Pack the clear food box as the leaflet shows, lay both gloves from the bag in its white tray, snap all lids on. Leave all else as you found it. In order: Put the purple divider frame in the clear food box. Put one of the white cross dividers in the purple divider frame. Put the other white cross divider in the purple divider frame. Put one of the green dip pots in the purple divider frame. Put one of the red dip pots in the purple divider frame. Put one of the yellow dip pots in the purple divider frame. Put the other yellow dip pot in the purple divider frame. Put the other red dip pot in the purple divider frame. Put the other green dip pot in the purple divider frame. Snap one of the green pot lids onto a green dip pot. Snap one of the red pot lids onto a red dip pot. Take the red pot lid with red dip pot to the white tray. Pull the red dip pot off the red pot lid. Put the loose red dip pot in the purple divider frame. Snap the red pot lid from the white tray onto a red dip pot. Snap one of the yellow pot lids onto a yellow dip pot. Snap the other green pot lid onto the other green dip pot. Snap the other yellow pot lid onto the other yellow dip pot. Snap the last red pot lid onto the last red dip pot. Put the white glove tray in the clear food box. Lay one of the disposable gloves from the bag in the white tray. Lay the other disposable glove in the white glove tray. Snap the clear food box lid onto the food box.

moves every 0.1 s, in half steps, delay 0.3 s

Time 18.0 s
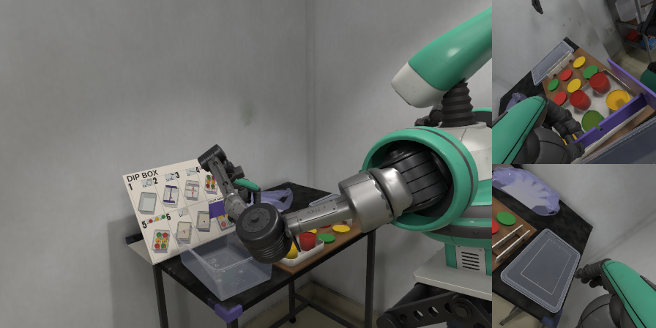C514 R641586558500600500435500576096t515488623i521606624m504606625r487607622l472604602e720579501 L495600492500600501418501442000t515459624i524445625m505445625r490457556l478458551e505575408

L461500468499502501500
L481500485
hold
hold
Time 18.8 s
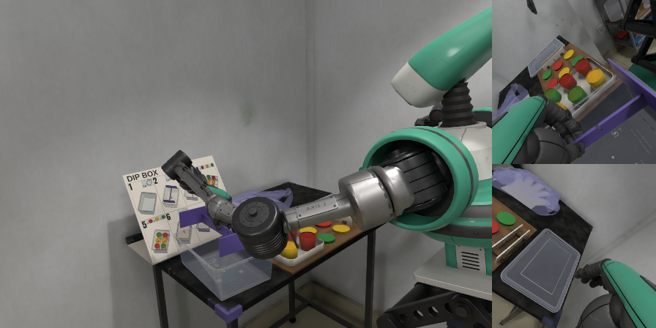C514 R641586558500600500435500576096t515488623i521606624m504606625r487607622l472604602e720579501 L476601477500600501417501445000t515459624i524445625m505445625r490457556l478458551e503571404

L497542500500504494500
L497562500500504494500
L499574501
L500580500
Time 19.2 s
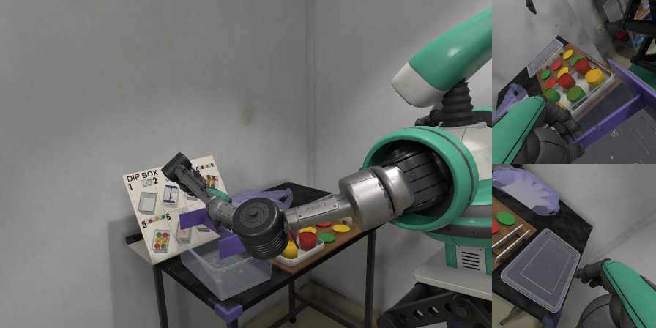C514 R641586558500600500435500576096t515488623i521606624m504606625r487607622l472604602e720579501 L476604477502600500416502446000t515459624i523445625m505445625r490457556l478458551e503571405

L501574499
L500560500
L500544500
L500532500
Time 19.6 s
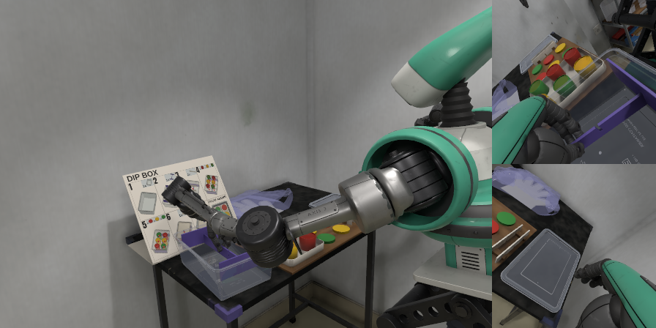C514 R641586558500600500435500576096t515488623i521606624m504606625r487607622l472604602e720579501 L476620478504600500415503447000t515459624i523445625m505445625r490457556l478458551e505576406

L500524500
L500512500
hold
hold
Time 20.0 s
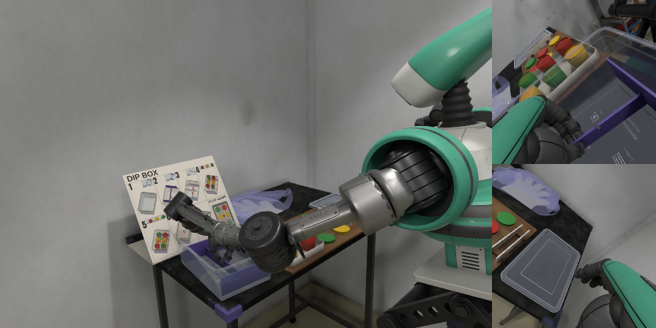C514 R641586558500600500435500576096t515488623i521606624m504606625r487607622l472604602e720579501 L476629478504600500415503447000t515459624i523445625m505445625r490457556l478458551e507580407

Lt501489496i499506498m500505498
Lt501500500i500501500m500501500
Lt500501500i500499500m500499500
Lt500501500i500498500m500498500
Lt500501500i500498500m500498500
Lt500502500i500497500m500497500
Lt500507500i500495500m500495500r500502504l500502503
Li500497500l500501503
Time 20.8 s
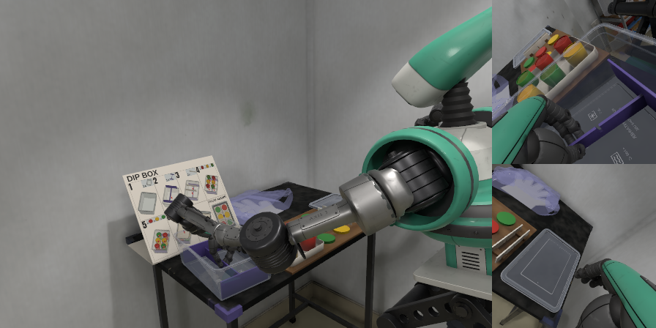C514 R641586558500600500435500576096t515488623i521606624m504606625r487607622l472604602e720579501 L476630478503600500415503447003t515461625i523443625m505444626r490457556l478458551e507580407

Li501498500m501497500r500502507l500501503
Lr500500504l501502504
L500482500r500500504e495488494
L500452500r500500502l501501503
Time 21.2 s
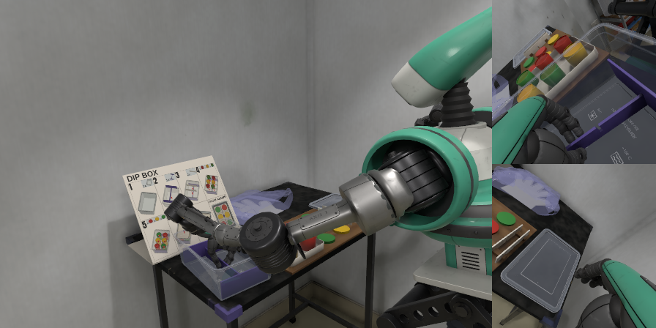C514 R641586558500600500435500576096t515488623i521606624m504606625r487607622l472604602e720579501 L476630478503600500415503447014t515467625i523439625m505439626r490459559l478459553e507580407

L500422500r500500502
L501402499r500500502l500500502
L512404511
L535422530500498500500r500501501
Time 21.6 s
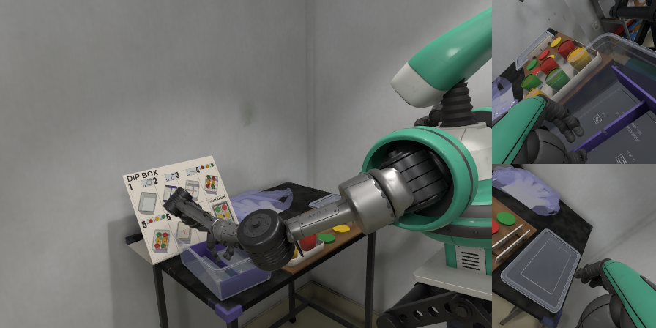C514 R641586558500600500435500576096t515488623i521606624m504606625r487607622l472604602e720579501 L476623478503600500415503447015t515468625i524438625m506438626r490459564l479461557e506578406

L557448551
L574476565500496500500
L581494572500496500500e506510524
L582500571500496500500
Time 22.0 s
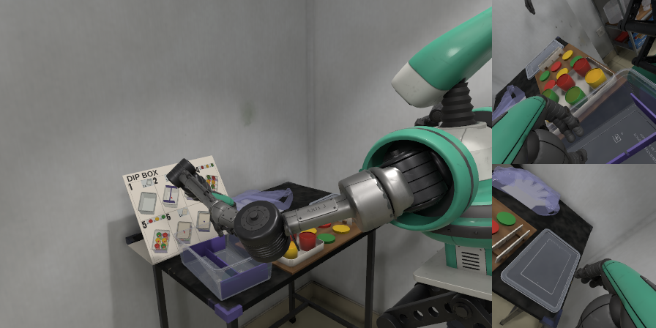C514 R641586558500600500435500576096t515488623i521606624m504606625r487607622l472604602e720579501 L481605482503600501416503446015t515468625i524438625m506438626r490460566l478461559e504574406

L582500571500496500500
L582502571500496500500
L581498573501496501500
L582498571501496501500
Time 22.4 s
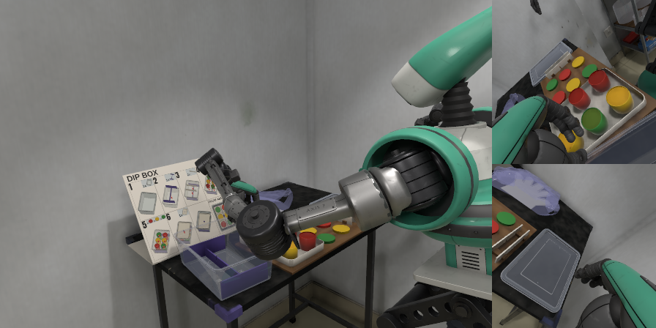C514 R641586558500600500435500576096t515488623i521606624m504606625r487607622l472604602e720579501 L498603497502600500417502444015t515468625i524438625m506438626r490460566l478461559e505575411

L582500571501496501500
L582500571500496500500e517502555
L581498573500496500500e519498558
L581500573501496501500e525498558
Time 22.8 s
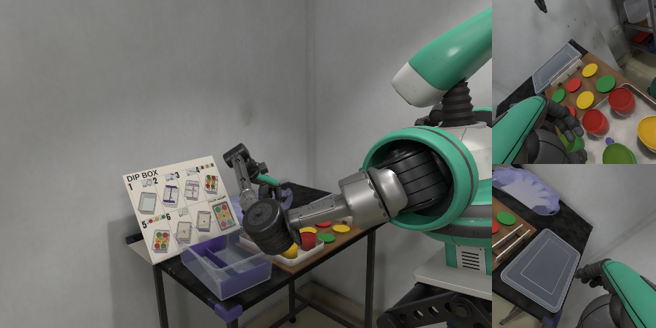C514 R641586558500600500435500576096t515488623i521606624m504606625r487607622l472604602e720579501 L516603512502600500419501441015t515468625i524438625m506438626r490460566l478461559e509578421

L581498573501496501500
L581500570501496501500
L582500571501496501500
L582500571501496501500
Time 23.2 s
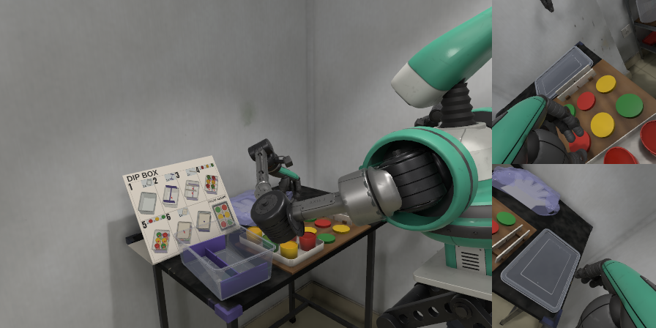C514 R641586558500600500435500576096t515488623i521606624m504606625r487607622l472604602e720579501 L532603526501600500421501439015t515468625i524438625m506438626r490460566l478461559e513578434

L582498571501496501500
L580498571501496501500
L577510568501496501500
L572532562503496500500e554482548
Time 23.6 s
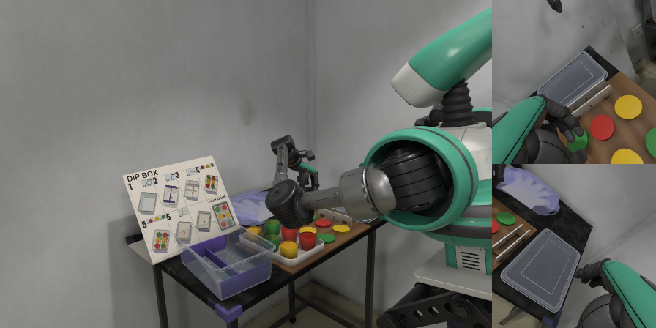C514 R641586558500600500435500576096t515488623i521606624m504606625r487607622l472604602e720579501 L552603543500600499423500437015t515468625i524438625m506438626r490460566l478461559e523577449

L557550551e540478536
L538554536e527482524
L517542519e515492514
L504520507
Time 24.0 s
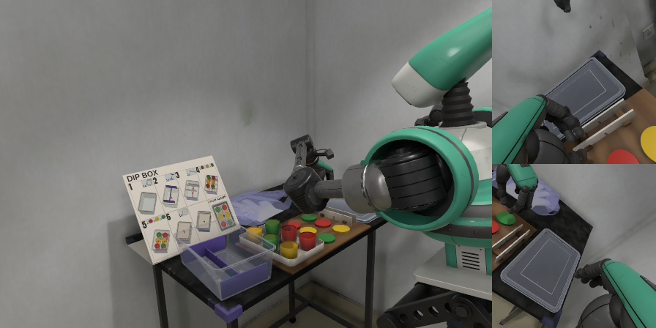C514 R642586558500600500435500576096t515488623i521606624m504606625r487607622l472604602e720579501 L569608556500600499424500435015t515468625i524438625m506438626r490460566l478461559e536573461

L499504501
hold
hold
L499520501e499502499
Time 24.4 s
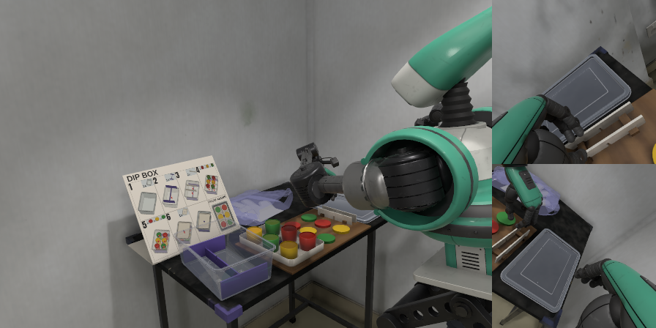C514 R641586558500600500435500576096t515488623i521606624m504606625r487607622l472604602e720579501 L573615560500600499424500435015t515468625i524438625m506438626r490460566l478461559e540570465

L499540501501500501500e499502499
L497544500e500502500
L497538500e501500499
L500536500e501500501
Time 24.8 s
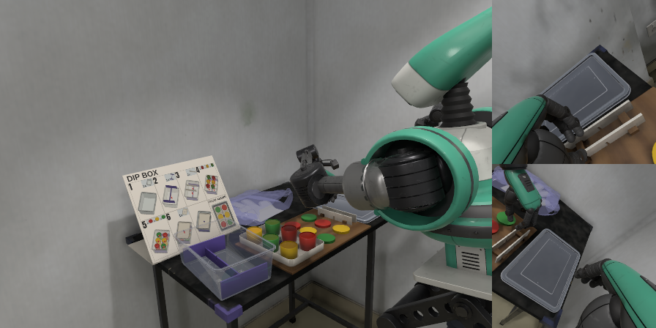C514 R641586558500600500435500576096t515488623i521606624m504606625r487607622l472604602e720579501 L573618560500600500424500435015t515468625i524438625m506438626r490460566l478461559e540570465

L501530499e501500501
L499518499
hold
hold
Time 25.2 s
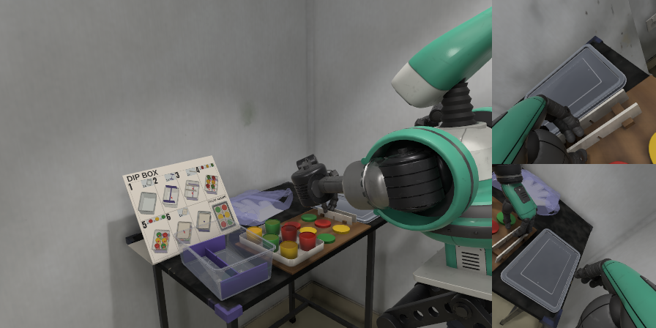C514 R641586558500600500435500576096t515488623i521606624m504606625r487607622l472604602e720579501 L573626560500600500424500435015t515468625i524438625m506438626r490460566l478461559e540570465

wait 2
Lt500496500i500502500m500503500
Lt500494500i500505500m500505500
Lt500494500m500505500
Lt500494500i500505500m500505500
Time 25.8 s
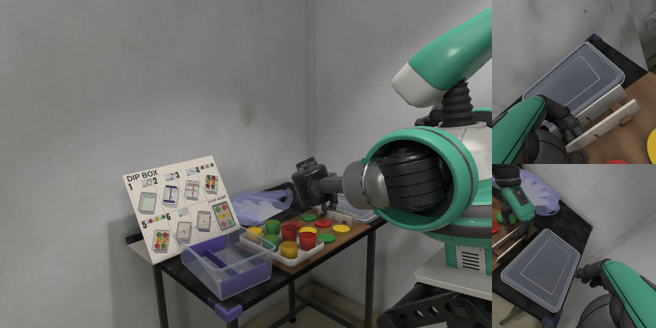C514 R641586558500600500435500576096t515488623i521606624m504606625r487607622l472604602e720579501 L573628560500600500424500435015t515468625i524438625m506439625r490460566l478461559e540570465

Lt500495500i500505500m500503500
Li500502500m500501500
Lt501493497i499503498m500504497r500500499
Lt501485494i498507497m499508496r500500497l501499498
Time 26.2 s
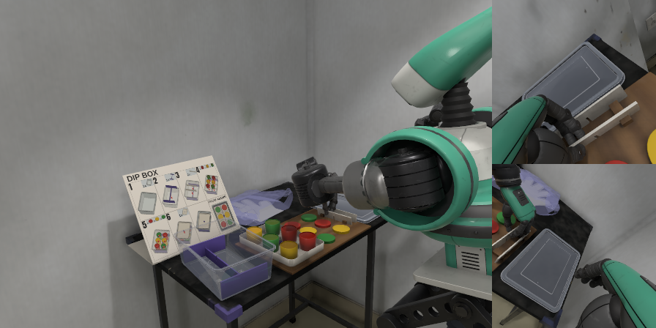C514 R641586558500600500435500576096t515488623i521606624m504606625r487607622l472604602e720579501 L573628560500600500424500435002t515461625i524443626m506444626r490460566l478461559e540570465

L500496500t502481491i498510496m499510495
L500480500t502482492r500500497l501499497e493484501
L499462499m499511495r500500497e484470501
L493438495i497510496r500500497l500500498e478462496
L488422489500496500500r500500497l500500498
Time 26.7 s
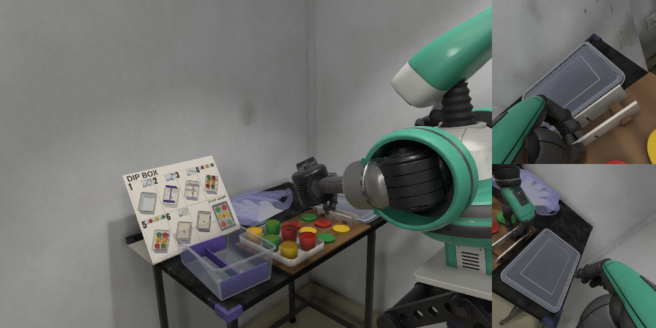C514 R641586558500600500435500576096t515488623i521606624m504606625r487607622l472604602e720579501 L573628560500600500424500435000t515459624i524444625m506444625r490460564l479460557e540570465

L463430471500484500500
L436448450499472499500t502482493m500509496r500499497l500499498
L421460439499466499500
L417464437499464499500
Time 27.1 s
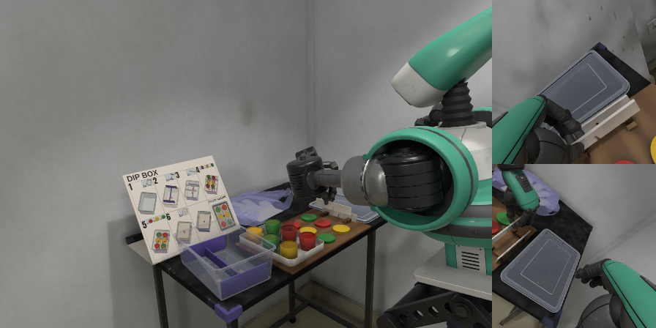C514 R641586558500600500435500576096t515488623i521606624m504606625r487607622l472604602e720579501 L572615560500600501425500434000t515459624i523444625m505445625r490460560l479460555e535563464

R500498500 L417470434497464500500r500499498l500499498
L417474434499466501500
L417482434500466500500
L414490434499466499500m500510495r499498499
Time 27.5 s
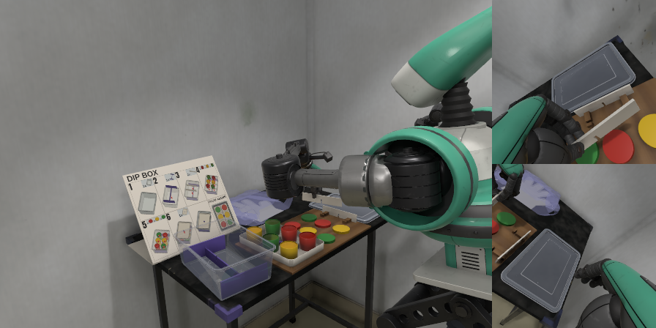C514 R641586558500600500435500576096t515488623i521606624m504606625r487607622l472604602e720579501 L556606548500600501442500418000t515459624i523444625m506445625r490459558l478459553e518559449

L412496434499466499500e466488417
L413500433499466499500e473488419
L413500433499468501500e479492420
L414500434499468501500e486494424
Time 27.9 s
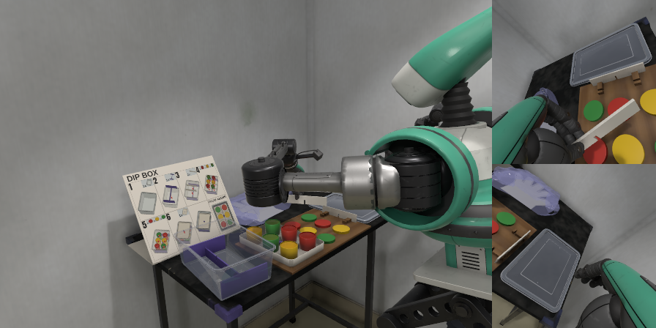C514 R641586558500600500435500576096t515488623i521606624m504606625r487607622l472604602e720579501 L538601534499600501465500406000t515459624i523444625m506445625r490458556l478458551e506556431

L414500434499466499500e491494427
L414500434499466499500
L416500433499468501500
L416500433499468501500
